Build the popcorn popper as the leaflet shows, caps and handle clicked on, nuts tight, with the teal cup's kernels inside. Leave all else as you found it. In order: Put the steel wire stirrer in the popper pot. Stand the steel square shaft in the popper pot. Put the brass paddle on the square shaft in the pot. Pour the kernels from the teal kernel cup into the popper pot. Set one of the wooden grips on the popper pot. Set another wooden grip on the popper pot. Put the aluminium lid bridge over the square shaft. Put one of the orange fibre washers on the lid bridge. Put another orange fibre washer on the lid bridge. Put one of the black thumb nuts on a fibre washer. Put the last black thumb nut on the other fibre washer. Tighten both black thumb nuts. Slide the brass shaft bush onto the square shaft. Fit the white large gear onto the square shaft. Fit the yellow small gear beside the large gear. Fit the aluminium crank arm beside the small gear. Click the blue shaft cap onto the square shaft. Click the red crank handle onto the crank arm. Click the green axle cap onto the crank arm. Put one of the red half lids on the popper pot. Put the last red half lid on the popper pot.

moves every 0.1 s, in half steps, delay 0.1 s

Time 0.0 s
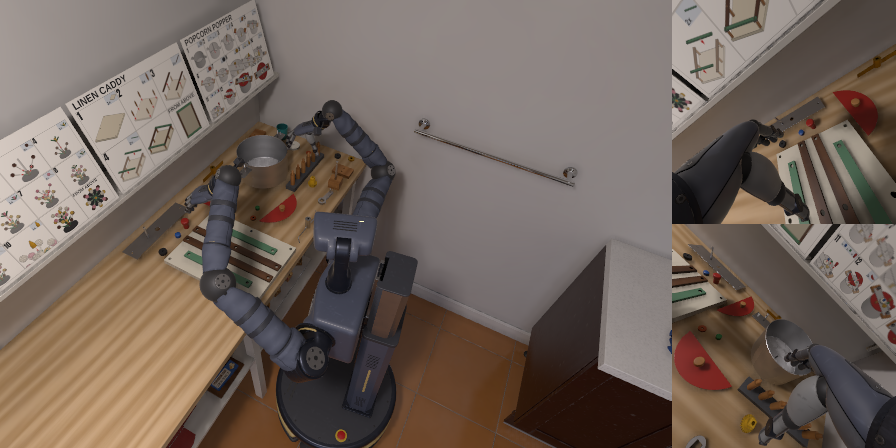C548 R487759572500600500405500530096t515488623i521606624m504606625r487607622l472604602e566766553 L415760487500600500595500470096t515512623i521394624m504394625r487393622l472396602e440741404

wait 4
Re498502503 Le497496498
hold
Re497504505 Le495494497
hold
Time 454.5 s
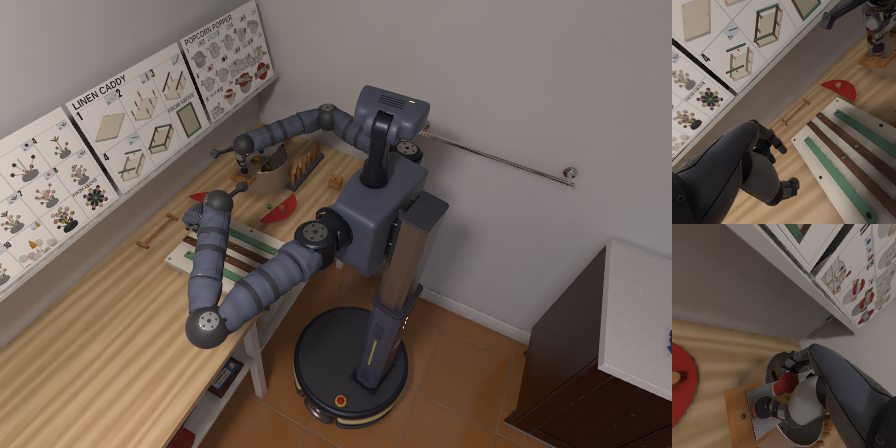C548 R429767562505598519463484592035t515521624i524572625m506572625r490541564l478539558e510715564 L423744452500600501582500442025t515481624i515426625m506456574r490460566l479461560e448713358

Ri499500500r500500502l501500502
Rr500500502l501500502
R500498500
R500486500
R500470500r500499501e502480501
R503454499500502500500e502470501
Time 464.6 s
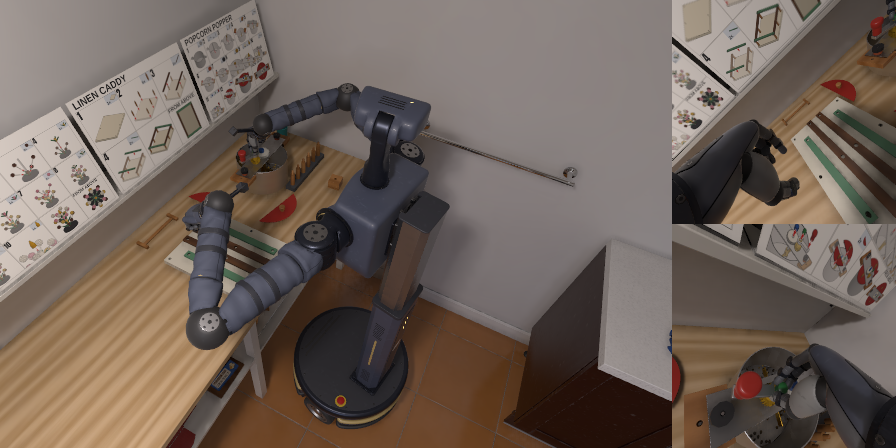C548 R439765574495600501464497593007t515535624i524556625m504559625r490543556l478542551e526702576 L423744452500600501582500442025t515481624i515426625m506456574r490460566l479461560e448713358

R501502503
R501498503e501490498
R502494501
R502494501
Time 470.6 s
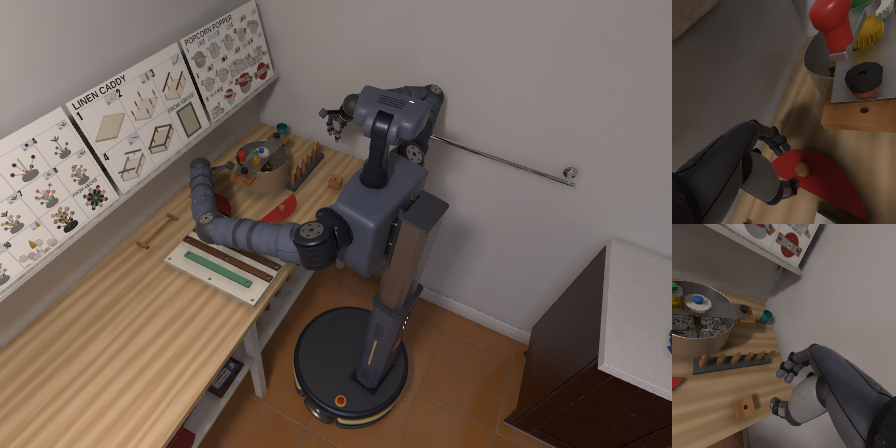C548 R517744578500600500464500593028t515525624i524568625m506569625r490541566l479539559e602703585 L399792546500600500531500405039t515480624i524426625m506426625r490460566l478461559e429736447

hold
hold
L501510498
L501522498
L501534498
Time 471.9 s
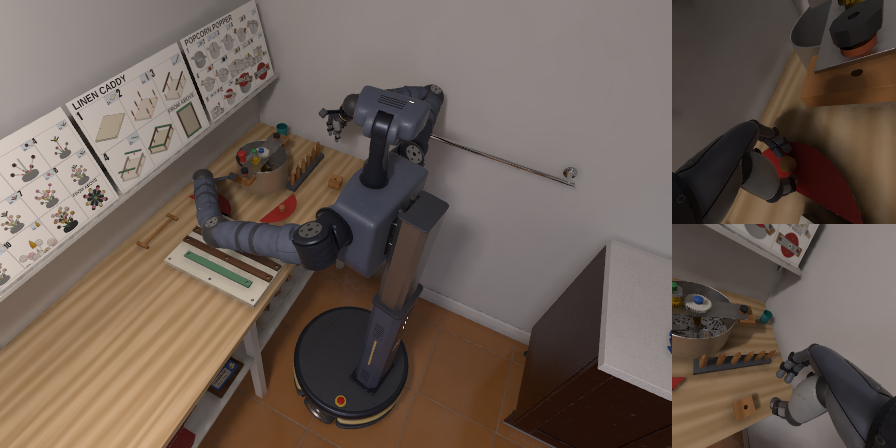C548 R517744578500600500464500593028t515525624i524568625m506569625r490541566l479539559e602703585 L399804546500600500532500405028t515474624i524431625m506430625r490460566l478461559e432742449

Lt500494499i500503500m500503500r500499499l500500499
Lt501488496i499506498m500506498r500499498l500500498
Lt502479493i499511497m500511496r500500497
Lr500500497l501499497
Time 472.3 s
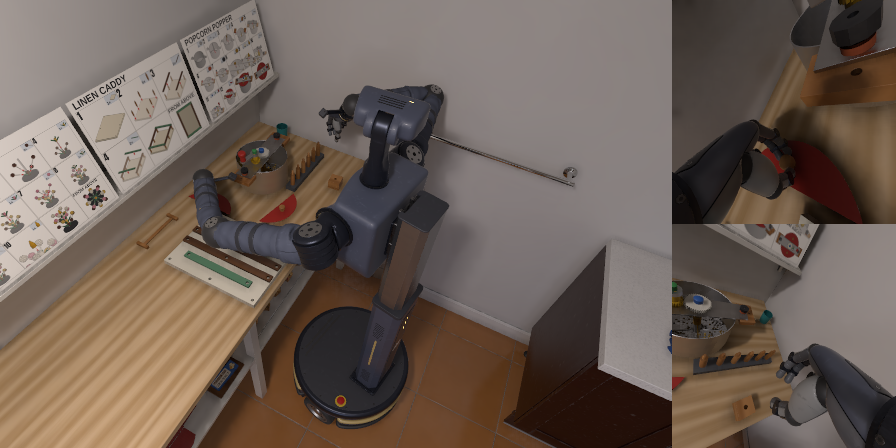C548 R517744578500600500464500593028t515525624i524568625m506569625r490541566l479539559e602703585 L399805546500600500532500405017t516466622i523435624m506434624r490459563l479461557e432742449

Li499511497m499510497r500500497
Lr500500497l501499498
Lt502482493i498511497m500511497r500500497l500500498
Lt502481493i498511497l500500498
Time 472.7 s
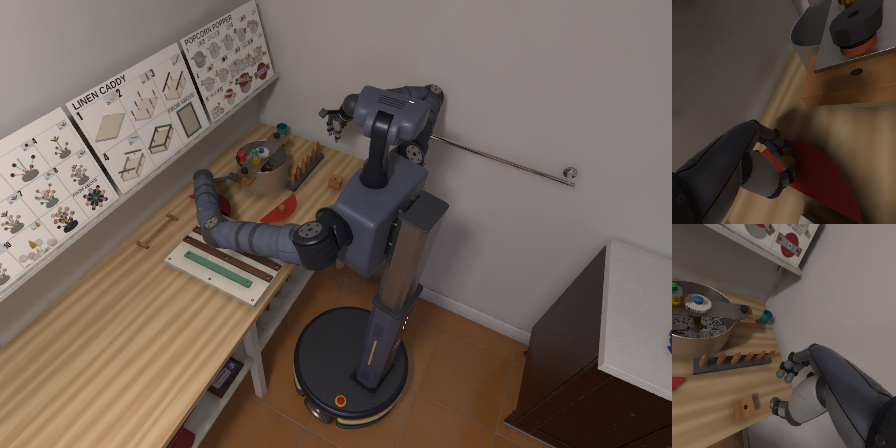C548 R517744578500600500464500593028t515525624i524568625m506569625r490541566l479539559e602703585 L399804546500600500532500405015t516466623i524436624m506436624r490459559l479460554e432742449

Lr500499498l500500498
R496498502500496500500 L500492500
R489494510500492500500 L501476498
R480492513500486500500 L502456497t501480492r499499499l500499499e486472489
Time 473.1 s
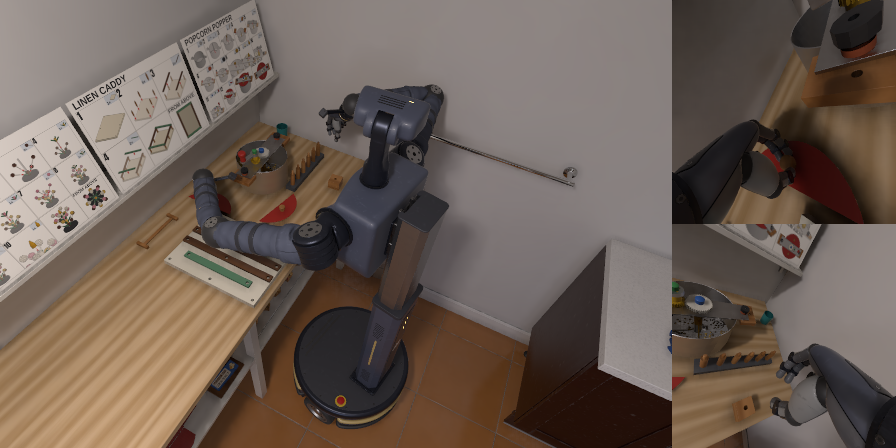C548 R516744579500600500461500592028t515525624i524568625m506569625r490541566l479539559e602703585 L399802546500600500532500405015t516466623i524436625m506436625r491459557l479460552e431741448

R472492515500480500500 L505436496500496500500
R463492515500474500500 L507420493500494500500
R456492510500470500500 L509406489500492500500
R455492500500466500500 L509402489500492500500
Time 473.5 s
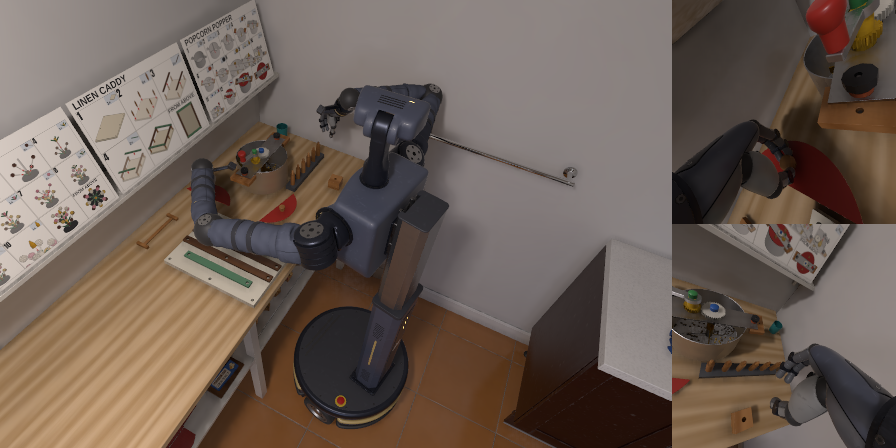C548 R509742582500600500445501584028t515525624i524568625m506569625r490541566l479539559e599702586 L400786544500600500535501406015t516466623i524436625m506436625r490458557l478459551e427733444

R454494491500464500500 L510408492500492500500
R456494480501464503500 L514428485500488500500
R459492468501464503500e480486502 L525450475498480499500e490468470
R465492455499464502500e479482504 L533462462498472499500e485474463
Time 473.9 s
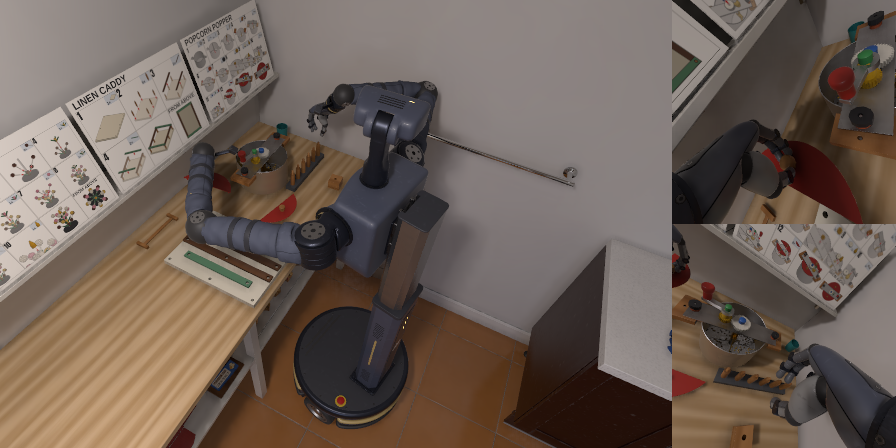C548 R499741578500600500425500566028t515525624i524568625m506569625r490541566l479539559e595700587 L404771541500600500545500411015t516466623i524436625m506436625r490458557l478459551e424725439

R468490445500464500500 L541458457501466498500e489474460
R475490433500464500500 L543456454501462498500
R482492423499464502500 L544462455498462499500
R489498418499464502500 L543468456498462499500
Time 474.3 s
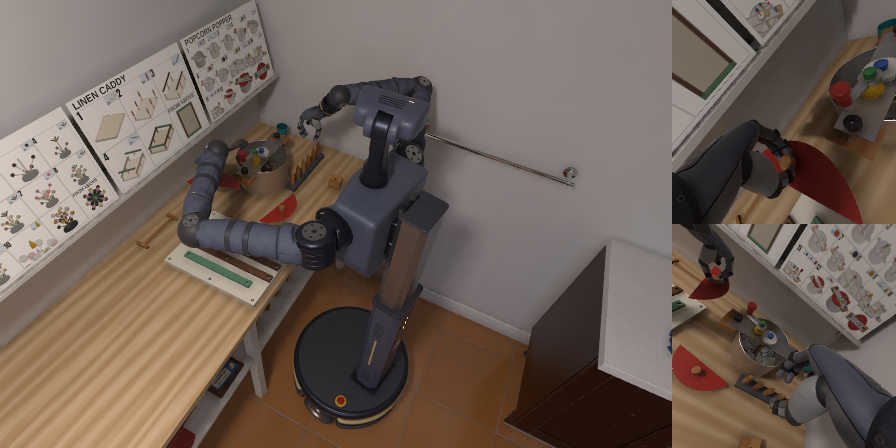C548 R494739567501600500411501546028t515525624i524568625m506569625r490541566l479539559e590697587 L411763532500600501564501423015t516466623i524436625m506436625r490458557l478459551e423721433

R495502412500464500500 L543470456498462499500
R501506411500468500500 L543478454498462499500
R505510419500474500500 L543490454498462499500
R509514433497480501500e479490499 L543502454498464499500e497494501
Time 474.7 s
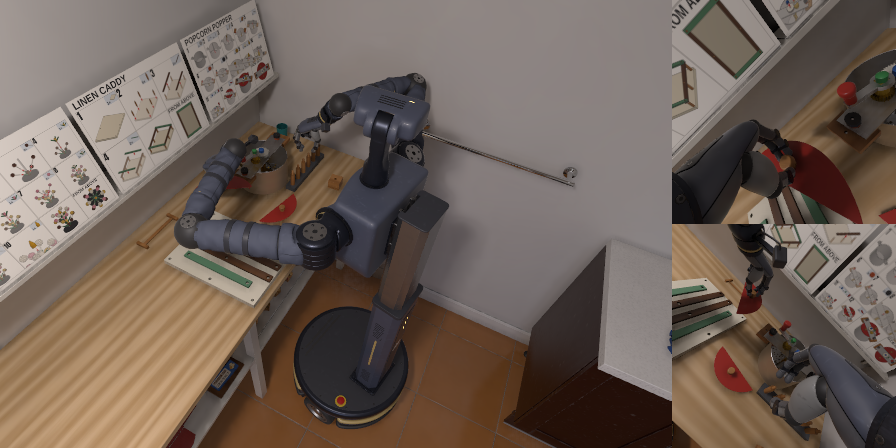C548 R493740546500600501402500521028t515525624i524568625m506569625r490541566l479539559e583694588 L421758521500600501585501447015t516466623i524436625m506436625r490458557l478459551e422719429

R508516449497484501500e485490498 L543508456498464499500
R508516465500488500500 L540510461498466499500
R505514480500494500500 L535512465498470499500
R502510489 L531512469498476499500
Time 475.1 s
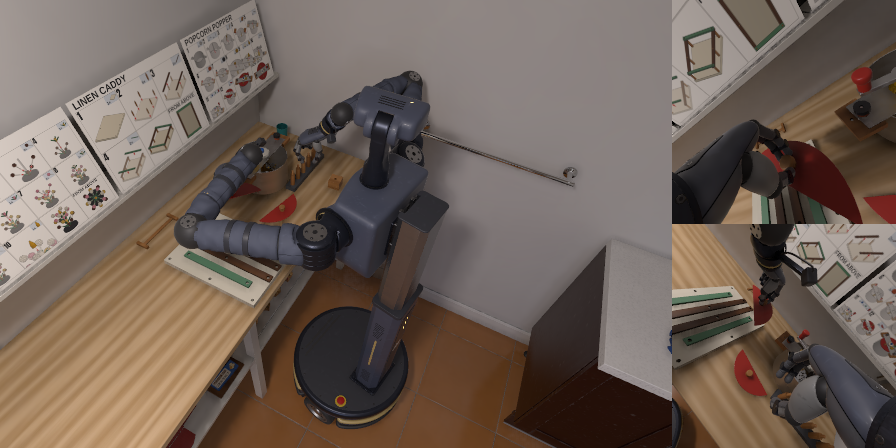C548 R494743538500600500401500513028t515525624i524568625m506569625r490541566l479539559e581693588 L429759514500600501595501467015t516466623i524436625m506436625r490458557l478459551e422718430

L525514475498480499500e503502511
L518514483498484499500e500490507
L512514488498490499500e500484504
R502500501 L506510494e501492503
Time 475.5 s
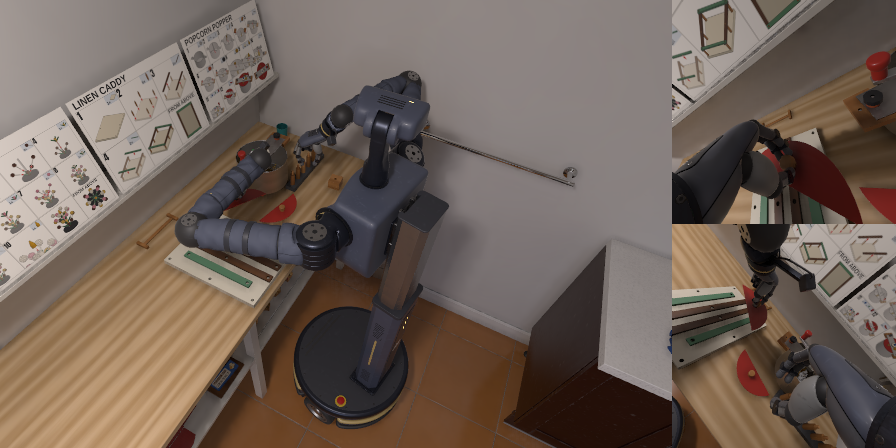C548 R494744537500600500401500512028t515525624i524568625m506569625r490541566l479539559e580693588 L434763508500600501598500481015t516466623i524436625m506436625r490458557l478459551e422718431

Le501494503
hold
Lt502480493m499511495r500499499
hold
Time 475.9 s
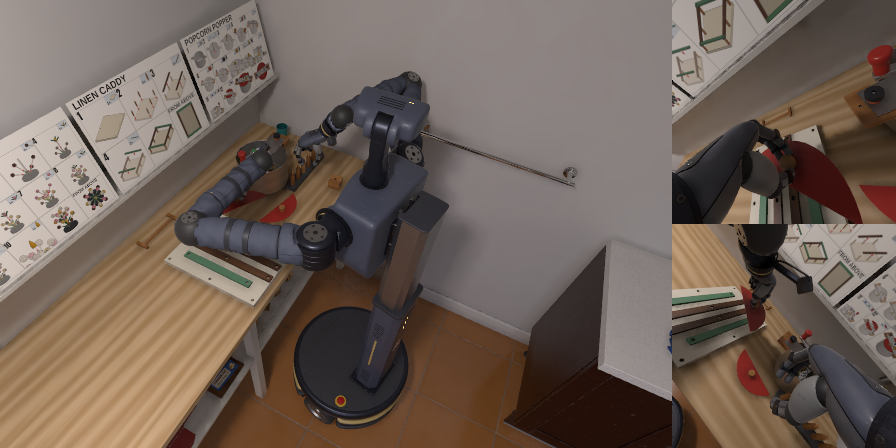C548 R494744537500600500401500512028t515525624i524568625m506569625r490541566l479539559e580693588 L434763508500600500598500482015t516466623i524436625m506436625r490458557l478459551e422717431

hold
L501500498 B500500499
B500500492
B500500480
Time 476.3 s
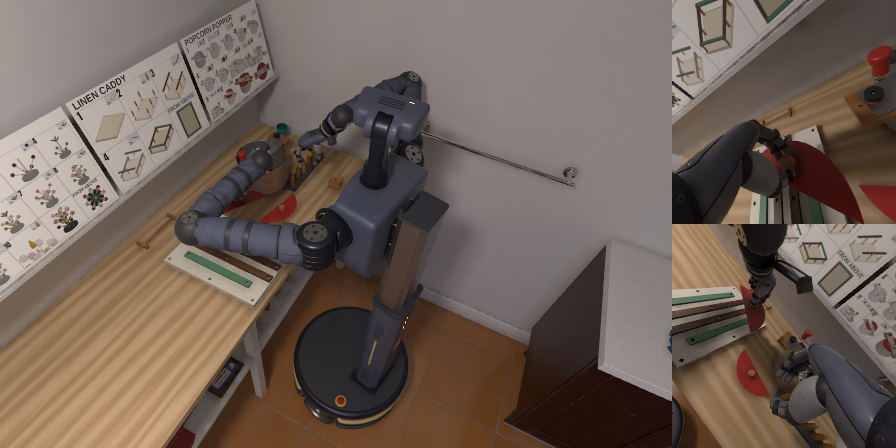C548 R495744538500600500401500513028t515525624i524568625m506569625r490541566l479539559e581693588 L434763509500600500598500481015t516466623i524436625m506436624r490457556l478459551e422717432

L502498501 B500500464
R503500502 L504498505 B500500451
L504498505499500502500 B500500440
R503500502 B500500432
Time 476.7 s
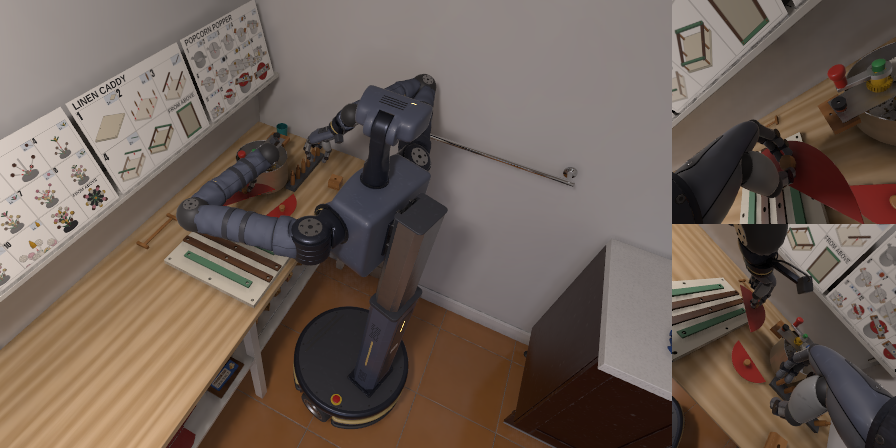C548 R507744545500600500404500526028t515525624i524568625m506569625r490541566l479539559e599693583 L443763525500600500595500468015t516466623i524436625m506436624r490457556l478459551e421717450

B500500427
B500500426
R501500498 B500500427
B500500432
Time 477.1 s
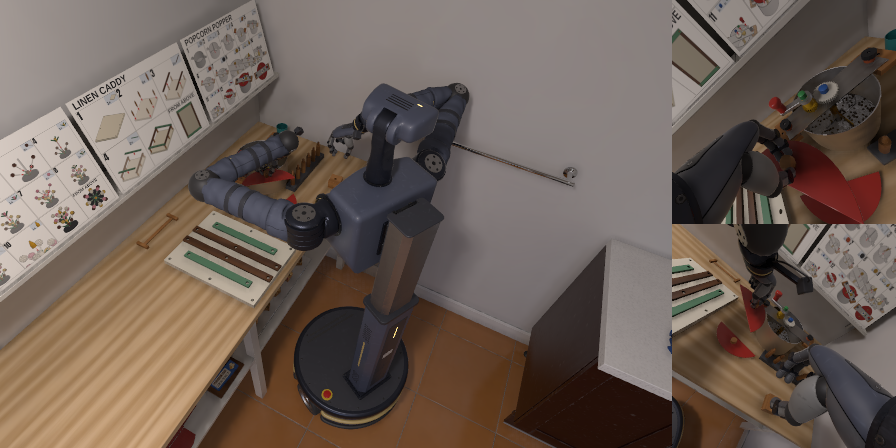C548 R528744552500600500412500547028t515525624i524568625m506569625r490541566l479539559e626693569 L461763547500600500585500448015t516466623i524436625m506436624r490457556l478459551e423717479

B500500440
B500500451
B500500464
B500500478
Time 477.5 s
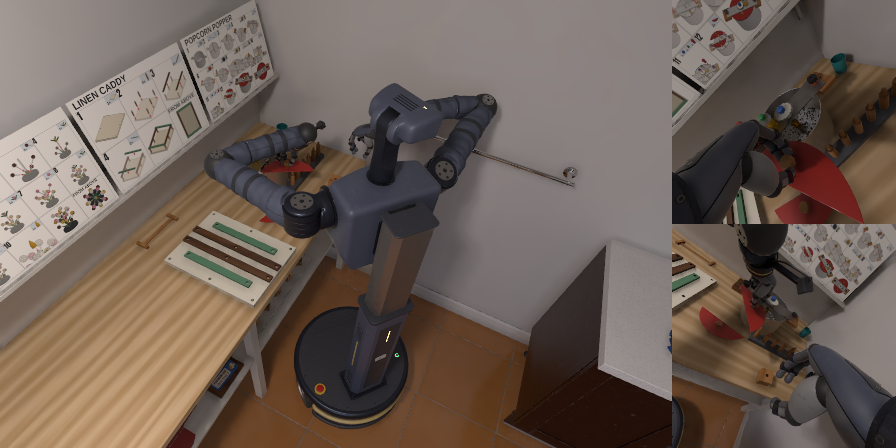C548 R543744555500600500419500559028t515525624i524568625m506569625r490541566l479539559e640693559 L475763559500600500577500437015t516466623i524436625m506436624r490457556l478459551e427717495

L497500498
R496500500 L497500498
hold
hold
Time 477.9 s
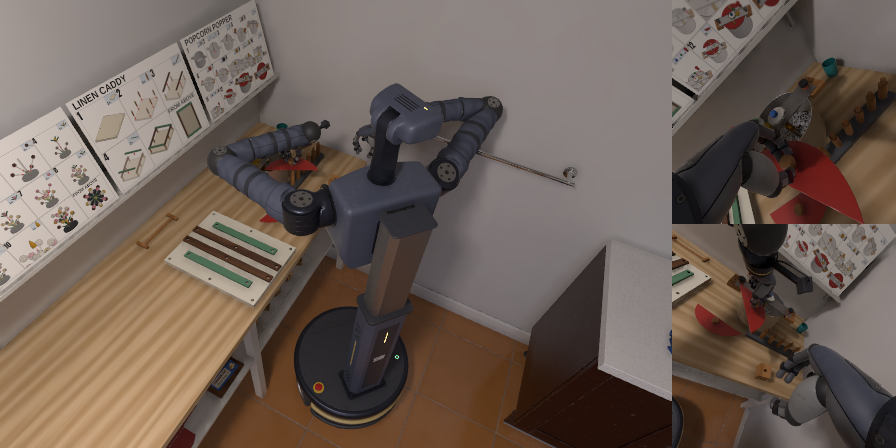C548 R545744555500600500421500561028t515525624i524568625m506569625r490541566l479539559e644693555 L478763560500600500576500435015t516466623i524436625m506436624r490457556l478459551e429717500

hold
hold
L499484502e499480502
L493466503500496500500e502456501
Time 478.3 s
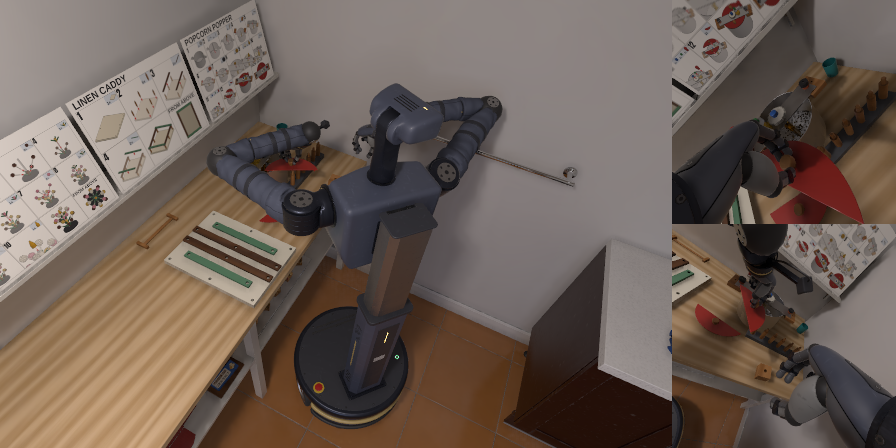C548 R544744555500600500420500561028t515525624i524568625m506569625r490541566l479539559e644693556 L477762560500600500576500435015t516466623i524436625m506436624r490457556l478459551e429716499

L486448508500490500500e503436499
L476438516500484500500e504434498
L463436526500476500500e508428495
L448442534501468498500e512430496
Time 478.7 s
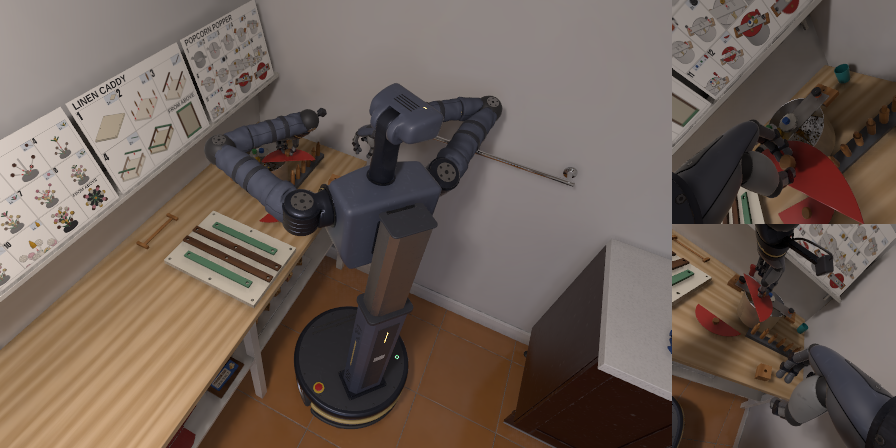C548 R544744555500600500420500561028t515525624i524568625m506569625r490541566l479539559e644693556 L472750564500600500583500444015t516466623i524436625m506436624r490457556l478459551e430702499

L441456539503464499500e514446499
L441468539503462499500t501480492l500499500e517472510
L441482539502462501500e515490514
L441490539502462501500e518488516
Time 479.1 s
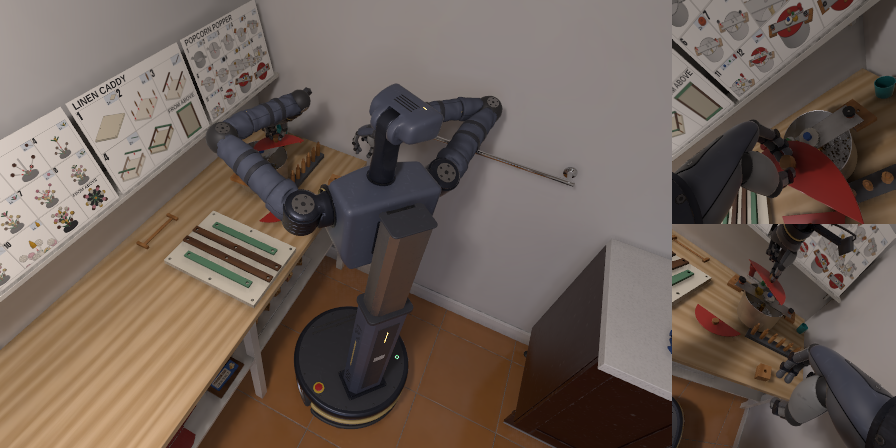C548 R544744555500600500420500561028t515525624i524568625m506569625r490541566l479539559e644693556 L460743572500600502595500469015t516466623i524436625m506436624r490457556l478458551e433695500

L443496540502462501500e525482520
L443496540502462501500e526490523
L443496540503464502500e527502528
L441500539503464502500e528512531
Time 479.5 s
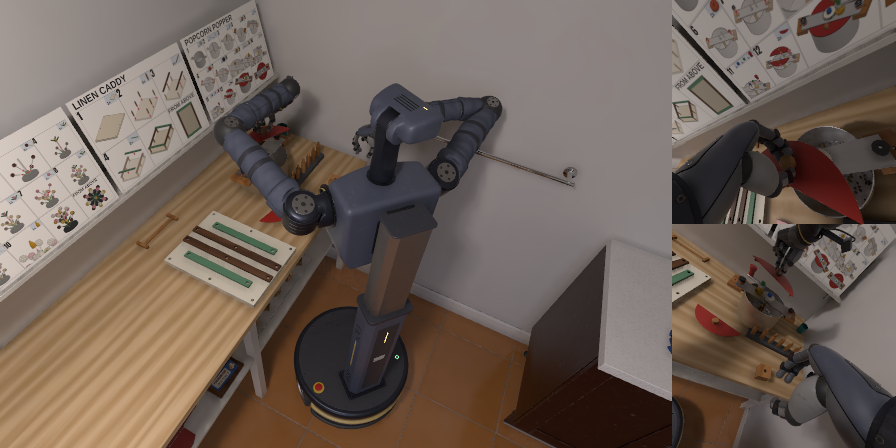C548 R545744555500600500420500561028t515525624i524568625m506569625r490541566l479539559e644693556 L447742581500600503600501496015t516466623i524436625m506436624r490457556l478458551e438693506

L441502539502462501500e535516535
L443504540502464501500e541518540
L447514536503466502500e544518539
L455526531503470502500e544528539
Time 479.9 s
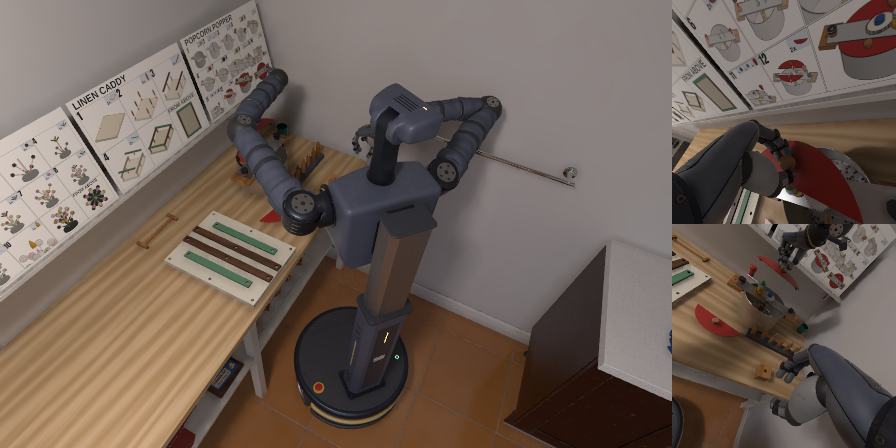C548 R544744555500600500420500561028t515525624i524568625m506569625r490541566l479539559e644693556 L436743589499600503598501520015t516466623i524436625m506436624r490457556l478458551e444696512

L469544521502480501500e532534529
L481562512502488501500
L492572505
L499572502
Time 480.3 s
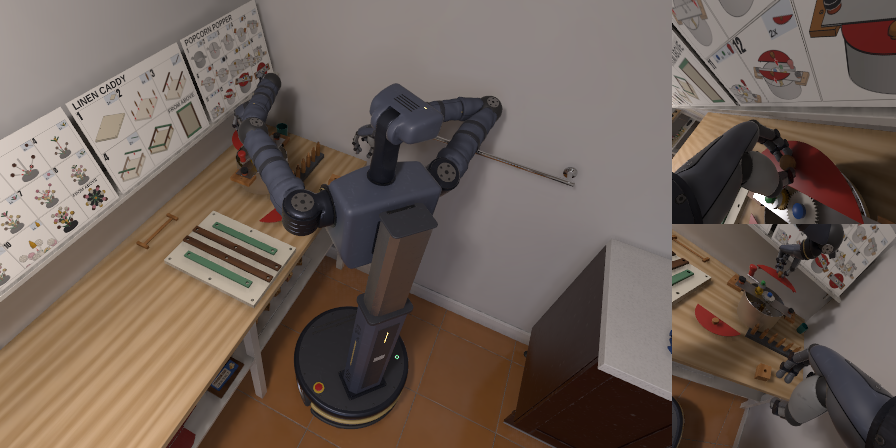C548 R544744555500600500420500561028t515525624i524568625m506569625r490541566l479539559e644693556 L430756593498600504594501534015t516466623i524436625m506436624r490457556l478458551e451705518

L500562500
L501550498
L501536498
L500522500
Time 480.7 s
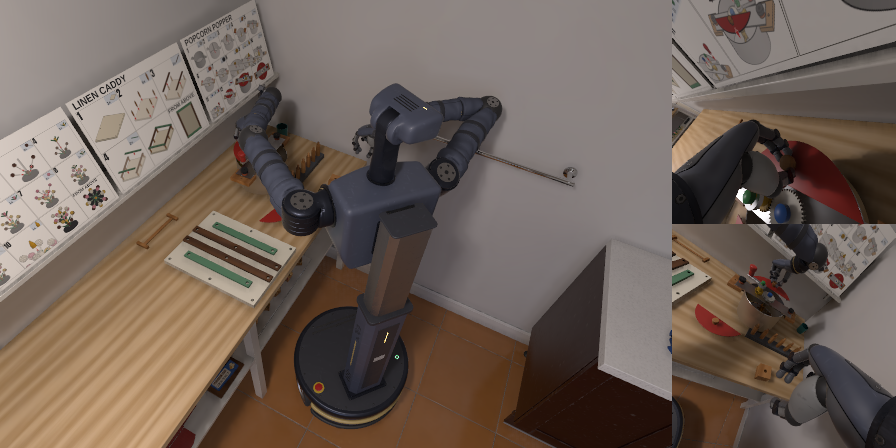C548 R544744555500600500420500561028t515525624i524568625m506569625r490541566l479539559e644693556 L430768593497600504594501533015t516466623i524436625m506436624r490457556l478458551e451711519

L500510500
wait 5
L501498498
hold
hold
